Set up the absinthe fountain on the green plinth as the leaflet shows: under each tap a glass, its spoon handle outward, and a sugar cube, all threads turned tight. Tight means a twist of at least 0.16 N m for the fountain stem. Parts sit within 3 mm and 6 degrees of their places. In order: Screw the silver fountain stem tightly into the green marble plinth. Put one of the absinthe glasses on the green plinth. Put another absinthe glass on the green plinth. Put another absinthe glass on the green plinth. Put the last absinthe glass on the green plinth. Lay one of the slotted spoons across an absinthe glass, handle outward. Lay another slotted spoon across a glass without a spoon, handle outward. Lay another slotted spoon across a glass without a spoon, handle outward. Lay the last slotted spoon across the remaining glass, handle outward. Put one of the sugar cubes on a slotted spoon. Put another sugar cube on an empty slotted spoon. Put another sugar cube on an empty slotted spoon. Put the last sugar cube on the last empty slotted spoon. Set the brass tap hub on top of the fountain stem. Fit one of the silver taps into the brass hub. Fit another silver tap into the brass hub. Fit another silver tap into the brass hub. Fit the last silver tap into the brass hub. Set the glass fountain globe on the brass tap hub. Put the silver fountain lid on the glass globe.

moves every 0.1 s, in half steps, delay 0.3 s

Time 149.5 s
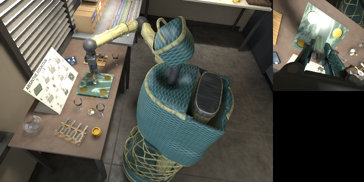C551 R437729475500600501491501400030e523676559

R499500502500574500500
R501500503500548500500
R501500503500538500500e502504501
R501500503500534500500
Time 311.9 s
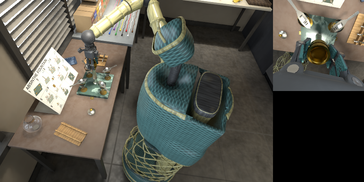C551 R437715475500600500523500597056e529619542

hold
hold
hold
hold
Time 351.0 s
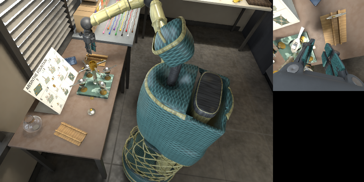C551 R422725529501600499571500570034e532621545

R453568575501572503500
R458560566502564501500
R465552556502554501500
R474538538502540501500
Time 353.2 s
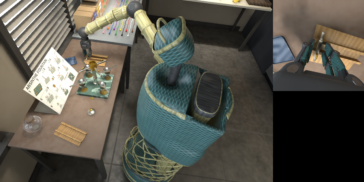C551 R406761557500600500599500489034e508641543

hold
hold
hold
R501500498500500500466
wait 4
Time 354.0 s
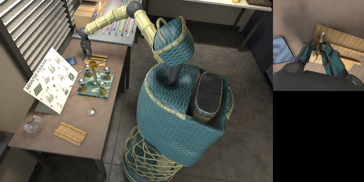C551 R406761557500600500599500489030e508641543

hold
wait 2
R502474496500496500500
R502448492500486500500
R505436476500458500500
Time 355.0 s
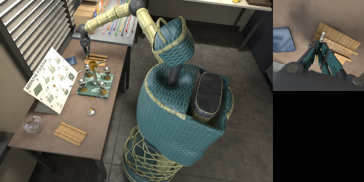C551 R407750552500600500598500518011e514636544

R513464448501412498500
R515464449501412498500
R515466449498412499500
R515466449498412499500
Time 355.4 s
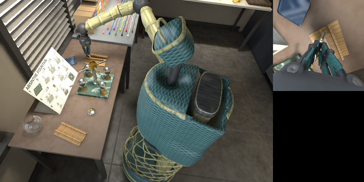C551 R410741541500600500566500575011e520634546

R514466451500412500500
R515466449500412500500
R515464449500412500500
R515464449501412498500
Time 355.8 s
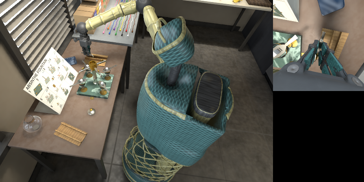C551 R413734530500600500505500600011e524633548

R513466448499412497500
R513466448498412499500
R512466450500412500500
R514466451500412500500
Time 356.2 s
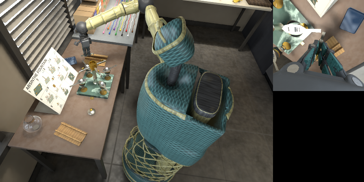C551 R416726519500600500442500582011e527633549

R515466449500412500500
R515466449500414500500
R515466449500412500500
R514466451501412498500
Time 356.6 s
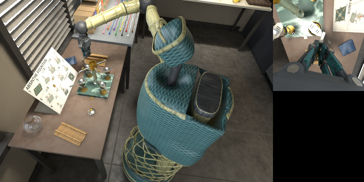C551 R419719508500600500404500529011e528633550

R514468451501416498500
R511476456498426499500
R509490464498438499500
R506508479500462500500
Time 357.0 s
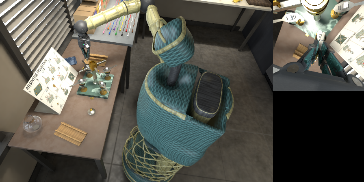C551 R422712498500600500406500465011e528632549

R503518490500484500500
R501516498
R500506500
R500500500500500500500
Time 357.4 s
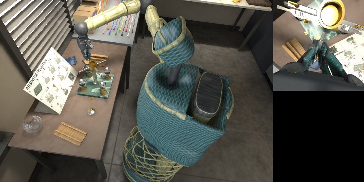C551 R423712493500600500422500438011e527634550

R499498497
hold
hold
hold
R501500498
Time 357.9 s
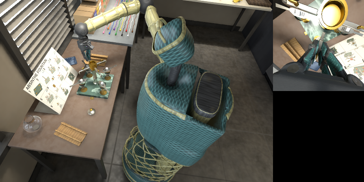C551 R423713493500600500422500437011e527634550

R502500496
R505500494
R506498492
R506498492
R506500492
R506500492
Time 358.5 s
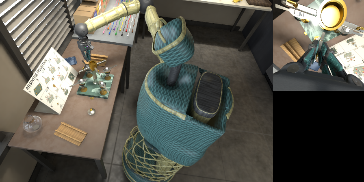C551 R424713492500600500422500437011e527634550

R507498490
R507498490
R507498490
R506498492
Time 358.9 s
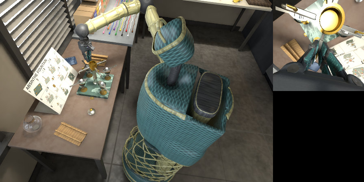C551 R425713490500600500422500437011e527634550

R506498492
R506498492
R507498490
hold
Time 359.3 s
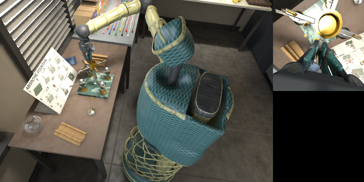C551 R426713488500600500422500437011e528633550

R502498496
hold
hold
R502500496500500500523
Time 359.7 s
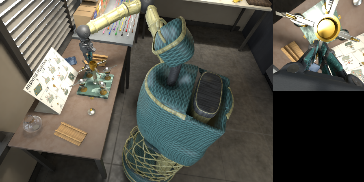C551 R427713487500600500422500437011e528633550

hold
hold
hold
hold
R500498500
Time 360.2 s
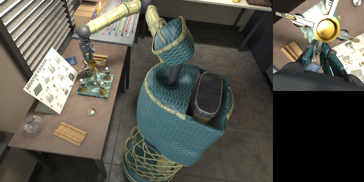C551 R428713487500600500422500437035e528633549

hold
hold
hold
R500480500
R501456498
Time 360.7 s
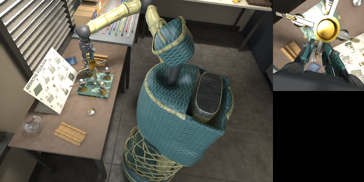C551 R428713487500600500422500437034e528633550

R502430496500498500500
R504416493500492500500
R510420485500472500500
R520442474501450498500
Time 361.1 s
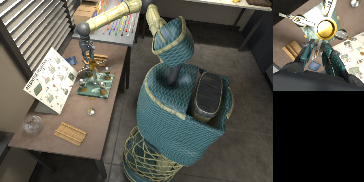C551 R428705487500600500422500437034e530630549

R526480466501434498500
R530514463500430500500
R528532467500436500500
R523532473500448500500
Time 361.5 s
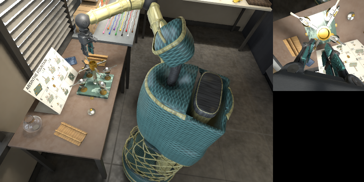C551 R431692482500600500447500415034e531627548

R514526480500464500500
R509518487500478500500
R504508493500488500500
hold
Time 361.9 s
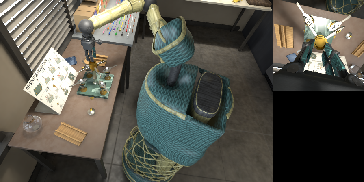C551 R436699476500600500484500401034e531631550

hold
R500514500500502500540
R500530500
R500538500
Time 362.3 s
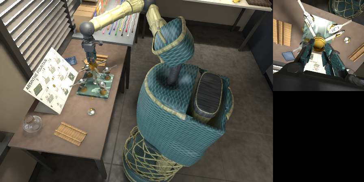C551 R437700475500600500490500401034e531631550

R500538500
R501528498
R501518498
R500508500
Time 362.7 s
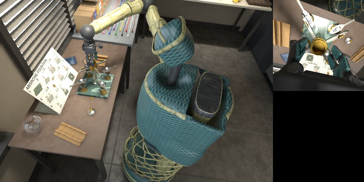C551 R437707475500600500489500401074e529634551

hold
hold
R499500497
hold
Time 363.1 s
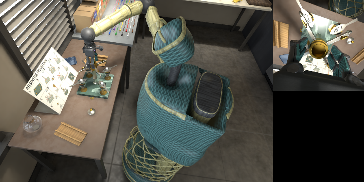C551 R437710476500600500489500401074e529635551

hold
hold
R500500500500500500473
hold
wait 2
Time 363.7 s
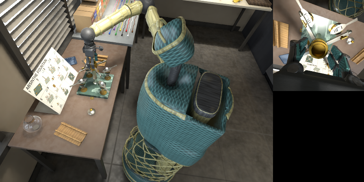C551 R437710475500600500489500401074e529635551

R500502500500500500493
hold
hold
hold
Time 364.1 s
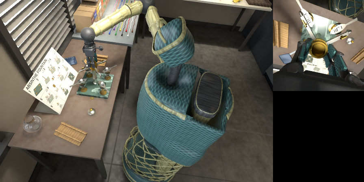C551 R437710475500600500489500401052e529635551

R501502498500498500500
R501502498500496500500
R500502500500496500500
R500502500500496500500
hold
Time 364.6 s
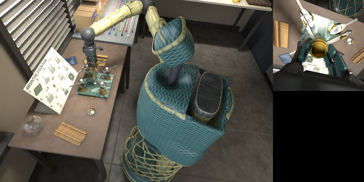C551 R437710475500600500490500400052e529635551

hold
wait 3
R500502500500500500523
hold
hold
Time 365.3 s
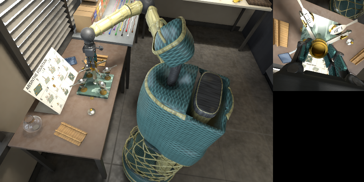C551 R437710475500600500492500400052e529635551

hold
R501498498
Re498510504
hold
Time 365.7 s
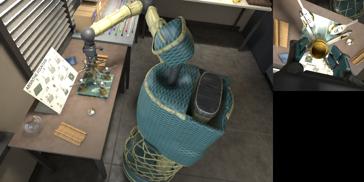C551 R437710475500600500492500400075e529635551

hold
R499474497500500500505
R496448491500502500500
R479436471500510500500
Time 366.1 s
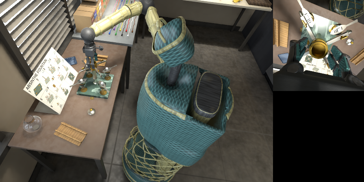C551 R437710475500600500492500400075e529636551

R459444448500518500500
R442474428501524498500
R438508419501528498500
R436526418500530500500
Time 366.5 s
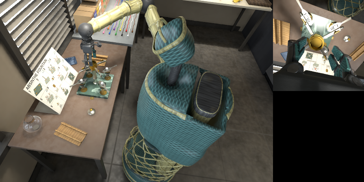C551 R432698470500600500485500401080e524630546

R436530418499528502500
R435532416499528502500
R435532416499530502500
R434530417499530502500
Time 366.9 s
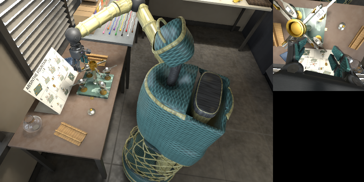C551 R418701453501600500464501407080e505625533

R434532417499530502500
R434532417499530502500
R434532417499530502500
R436532418499528502500
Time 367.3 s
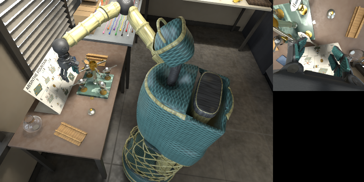C551 R404708435501600500444501417080e487625517

R435532420499528502500
R434532417499530502500
R434532417499530502500e444516407
R434532417501530503500
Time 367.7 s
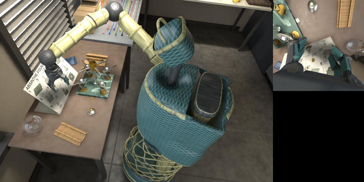C551 R389715417501600500428501431080e472628500

R436530418501530503500
R436532418499528502500
R433532419499528502500
R435532420499530502500
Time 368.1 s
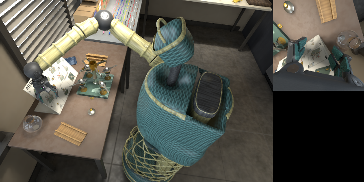C551 R375721399501600500414501449080e459633479

R439530422501530503500
R447526433501524503500
R455520443501520503500
R464516460499516502500e489524438
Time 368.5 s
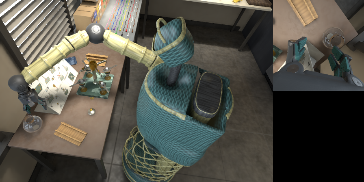C551 R361728382502600500405502469080e450643457

R476512472498510504500e492514458
R487506487e496510482
R497502496499502502500
hold
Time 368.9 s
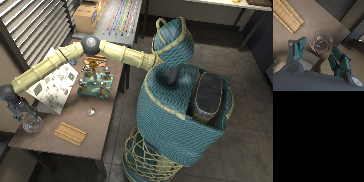C551 R353732373501600500402501481080e447649443

hold
hold
hold
R500500500
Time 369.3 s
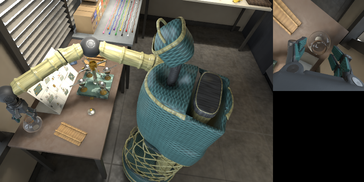C551 R353732372500600500402500482080e447649443

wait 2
R495516506
R490532511
R491536509
R496526503
R503514499
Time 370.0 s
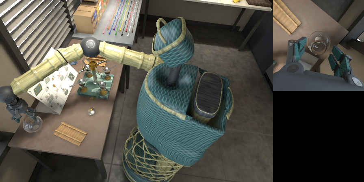C551 R352734373500600500402500482080e446652443

hold
R499500502
hold
hold
